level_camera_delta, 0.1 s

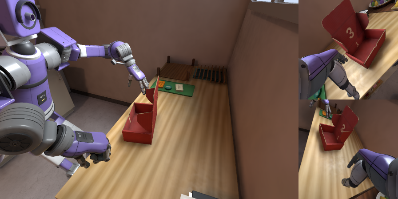R -164 379 223, -7 100 -4, 86 9 50, 25, tips 15 19 124, 15 74 126, 6 44 74, -10 40 66. L -84 421 692, -8 99 6, -82 -10 57, 96, tips 15 12 123, 21 -106 124, 4 -107 125, -12 -106 122. Base. Camera 1372, -1 59 81, 100 2 0

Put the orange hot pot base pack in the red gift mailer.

R500500500500500500501t500500500i500500500m500500500r500500500 L500500500t500500500i500500500m500501500r500500500 B501507494
